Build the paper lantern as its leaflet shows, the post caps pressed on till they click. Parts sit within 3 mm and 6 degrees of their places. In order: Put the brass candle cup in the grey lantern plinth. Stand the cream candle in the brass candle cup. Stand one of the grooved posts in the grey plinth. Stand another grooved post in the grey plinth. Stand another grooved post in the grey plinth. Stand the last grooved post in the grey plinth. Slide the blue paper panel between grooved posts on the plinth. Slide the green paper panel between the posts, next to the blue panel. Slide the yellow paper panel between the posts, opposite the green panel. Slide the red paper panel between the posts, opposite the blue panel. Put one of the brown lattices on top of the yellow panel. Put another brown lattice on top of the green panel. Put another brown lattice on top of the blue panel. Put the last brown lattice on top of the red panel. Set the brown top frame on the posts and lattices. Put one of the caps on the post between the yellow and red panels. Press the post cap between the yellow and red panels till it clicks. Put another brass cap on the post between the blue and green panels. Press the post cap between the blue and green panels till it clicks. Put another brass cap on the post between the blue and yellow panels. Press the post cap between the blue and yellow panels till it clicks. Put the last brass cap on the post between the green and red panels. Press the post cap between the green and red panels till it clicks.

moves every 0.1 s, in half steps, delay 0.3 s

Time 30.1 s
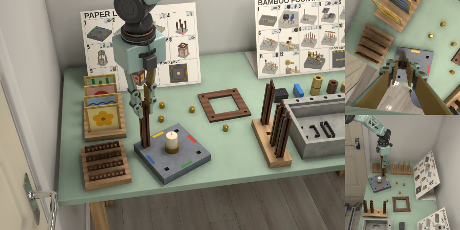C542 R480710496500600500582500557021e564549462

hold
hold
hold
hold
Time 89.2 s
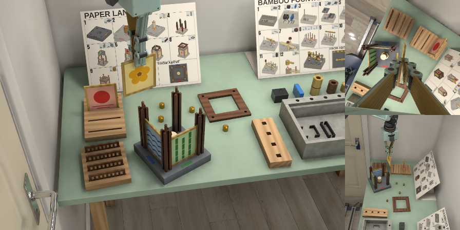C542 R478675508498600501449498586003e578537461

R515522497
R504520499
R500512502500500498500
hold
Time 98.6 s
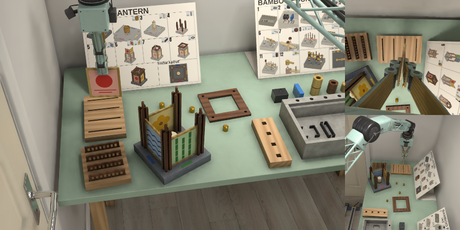C542 R447704540499600501499499600003e546581486

R578442454497542495500
R580446453495542495500
R583448451497542495500
R585454451497542495500
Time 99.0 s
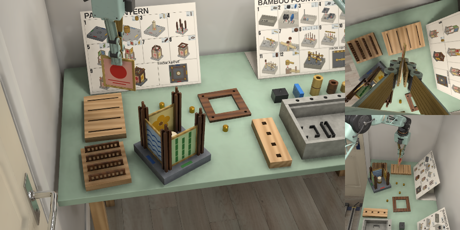C542 R462689531498600502527499596003e559560478

R585458450497542495500
R588462448497538495500
R588464448497536495500
R588468448497532495500
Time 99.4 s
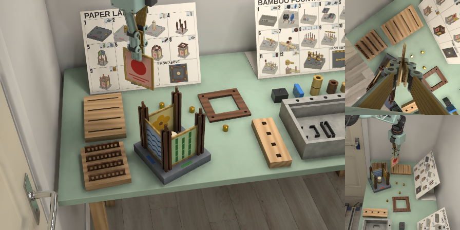C542 R479678521498600501555500584003e574543469

R585474450495528495500
R578484454495522495500
R568494462497514495500
R549508472497506495500
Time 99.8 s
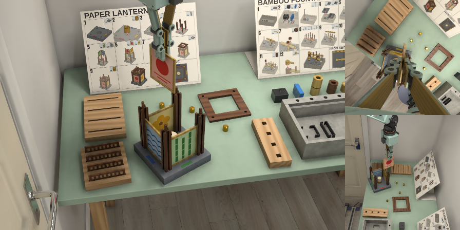C542 R495671512498600502573500568003e591530460

R531518482
R512524492
R502520498
R500510502
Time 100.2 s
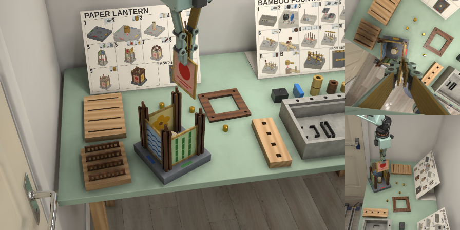C542 R512669502498600501582501557003e602523454

hold
hold
R500500500
R500502500
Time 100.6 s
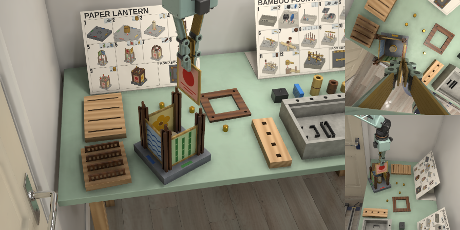C542 R513673501500600500582500557003e600524454

R500510500
R500520500
R498528500
R500528500
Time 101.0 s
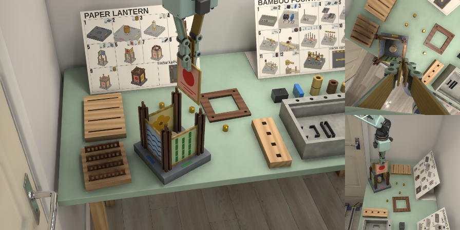C542 R513673501500600500582500557003e600524454

R500526500
R500524500
R500530500
R500538500
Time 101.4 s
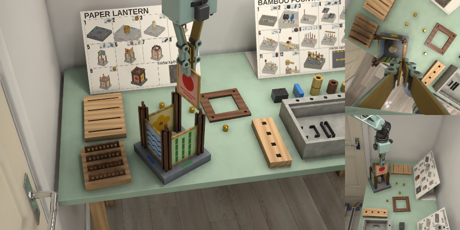C542 R513678501500600500582500557003e598525456

R500550500
R500560500
R500566500
R500564500
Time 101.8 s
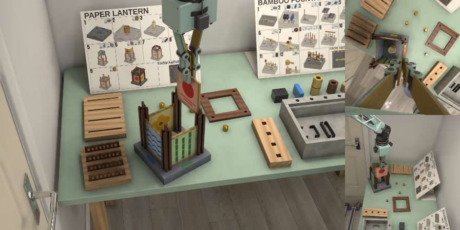C542 R513684501500600500582500557003e595527457

R502562498
R500562500
R500562500
R500564500
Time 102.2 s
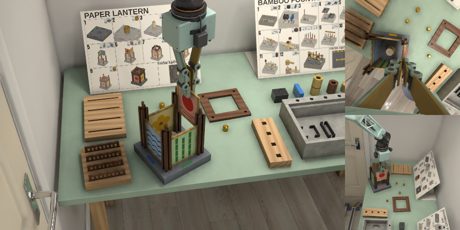C542 R513696501501600499582500557003e588532461

R500558500
R500548500
R500532500
R500520500
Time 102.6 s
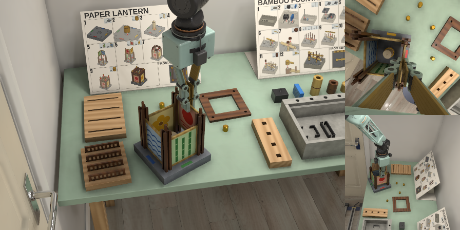C542 R513712501501600499582500557003e580538465

hold
R502502500
hold
hold
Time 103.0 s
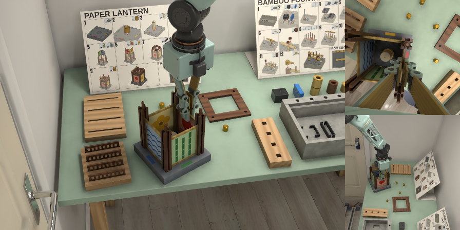C542 R513720501500600500582500557003e576541467

R500502500500502500511
hold
hold
hold
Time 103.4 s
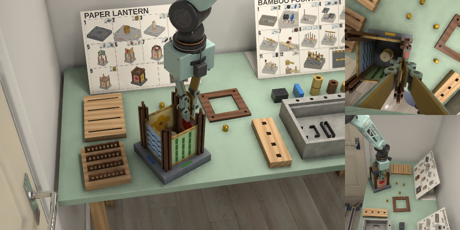C542 R513720501500600500582500557003e576541467

hold
hold
R500488500
R500472500500498500500
R495448497500496500500
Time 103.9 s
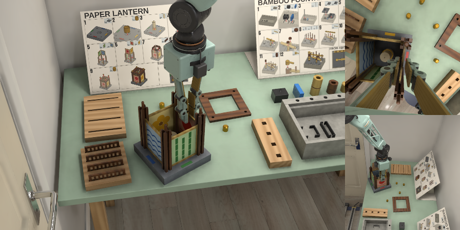C542 R513720501500600500583500556017e576541467

R484430496500490500500
R461420491500482498500
R438422486500474498500
R417432479500466498500
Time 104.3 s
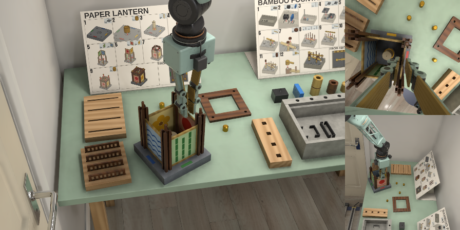C542 R512712501499600500581501558017e579538465

R407442477500460500503
R399454475498456500500
R396466472498456500500
R390482471500454502500
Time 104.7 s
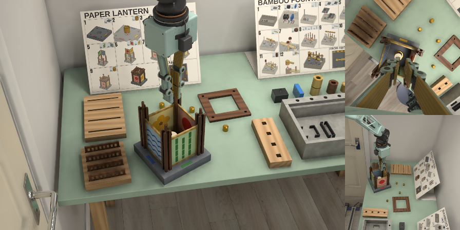C542 R499696497500600501567499574017e581535459

R390498471500452502500
R391522473499450504500
R399546475499452504500
R411568478499454504503
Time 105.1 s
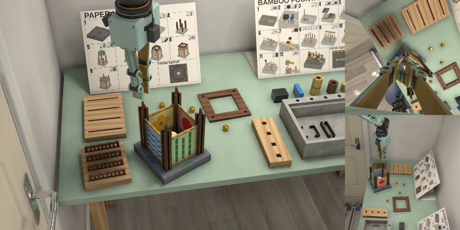C542 R477689492501600500540499592020e571541456

R424586481499456504503
R441600487499458506503
R458606488501462506503
R473608494501468506503
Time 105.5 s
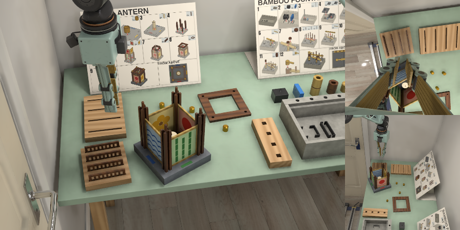C542 R459697487502600500510500599020e555554455

R483602494501476504500
R492586498501486504500
R496570499
R500546500499498504500
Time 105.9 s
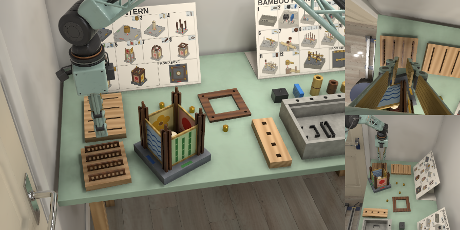C542 R449721485502600500480500598023e542569457

R500528500
R500512500
hold
R500500500
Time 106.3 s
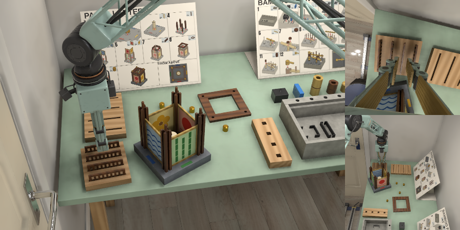C542 R448734485501600500476500597023e537576458

hold
R500504500
R500512500
R498524500
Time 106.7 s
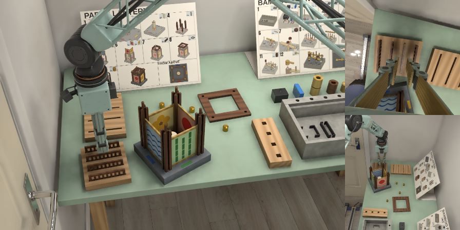C542 R448734485500600500476500597023e537577458

R498538500
R498542500
R500534500
R500520500
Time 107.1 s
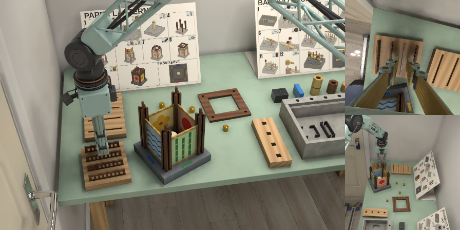C542 R448738485500600500476500597023e536578459

R500508500
hold
hold
R500498500500500500477
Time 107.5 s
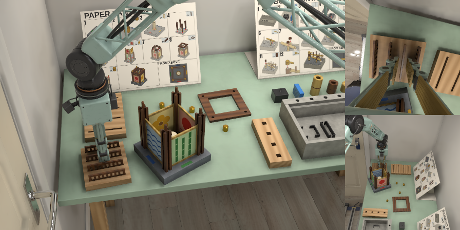C542 R448744485500600500476500597023e533582459

hold
hold
hold
hold
hold
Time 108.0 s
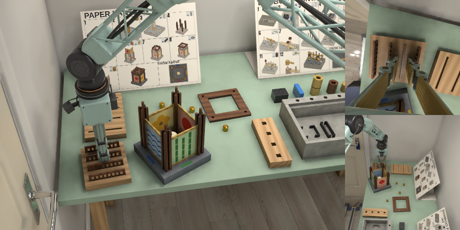C542 R448744485500600500476500597023e533582459

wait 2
R500488500
R500472500
R502450500
R502436500500498500500
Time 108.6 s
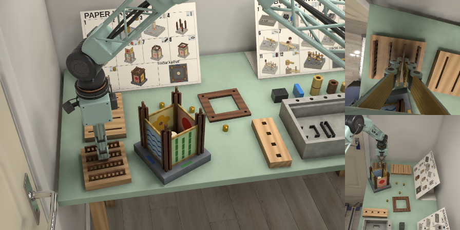C542 R448744485500600500476500597003e533582459

R504414501500494500500
R506396501500490498500
R511388505500488498500
R517388508498486498500
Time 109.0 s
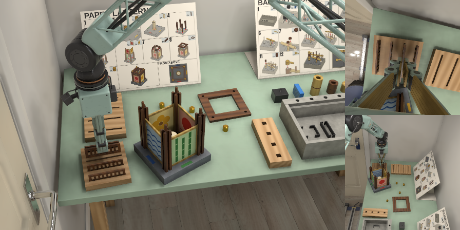C542 R448735485499600500475500597003e537576458

R524388512498486498500
R531390515499484496500
R541396519499484496500
R552404524499484496500
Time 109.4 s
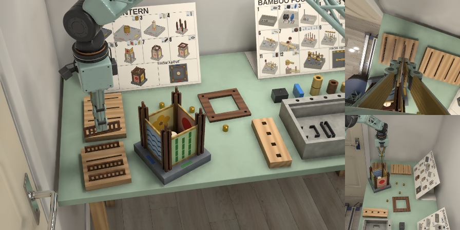C542 R450712486498600501467499594003e546564456

R569418530498484498500
R582434537501484496500
R593458544501486496500
R599484545499488496500
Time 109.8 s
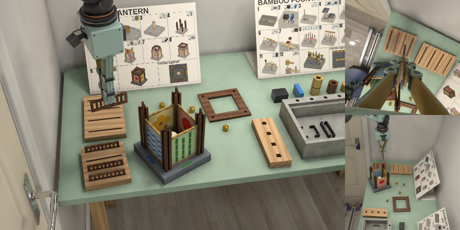C542 R459690490499600500456499590003e559551456

R599514545499490496500
R587532540499492496500
R563546531501494496500
R541548519
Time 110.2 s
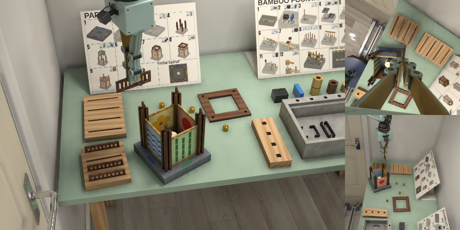C542 R477680498498600500447499585003e574539457

R519540508
R505528503
R500512500
hold
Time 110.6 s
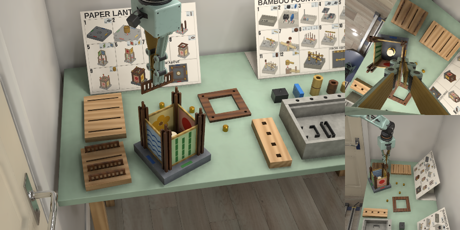C542 R492689504499600499443500582003e580537462

hold
hold
R500510500
R500520500
